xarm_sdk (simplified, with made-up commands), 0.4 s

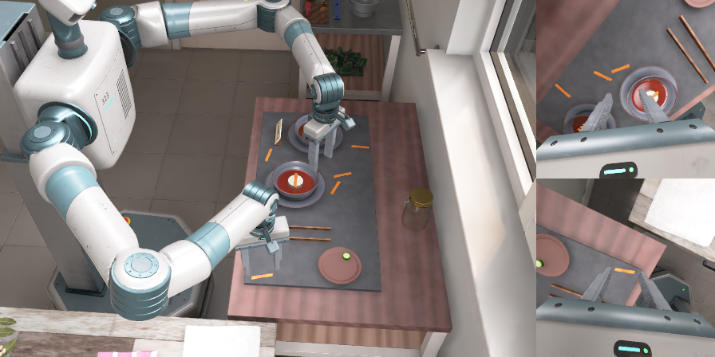R 538 -267 68, 0 0 -100, -94 -33 0, 64. L 656 98 98, -1 0 -100, -53 -85 1, 62. Base. Camera 677 -1031 1255, -10 66 -74, 99 14 -1
right.set_servo_cartesian([538.1, -267.0, 67.8, -179.9, -0.3, -70.5])
right.set_gripper_position(425)
left.set_servo_cartesian([656.3, 97.5, 98.4, 179.6, 0.2, -32.3])
left.set_gripper_position(414)
base.move(0.0, 0.0, 0.0)

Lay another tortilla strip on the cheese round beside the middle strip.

right.set_servo_cartesian([538.1, -267.2, 68.0, -179.9, -0.3, -70.5])
left.set_servo_cartesian([694.8, 118.8, 91.5, 180.0, -0.2, -51.4])
